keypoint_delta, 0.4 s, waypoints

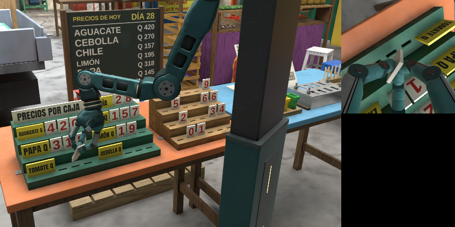R -304 597 1089, -42 91 -2, -82 -37 43, 2, tips 0 -13 153, 6 3 152, -6 4 151. Base. Camera 709, 1 39 92, 100 -2 0

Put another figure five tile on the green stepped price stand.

R543499518476490495468478477t500520489i487486489m512487491
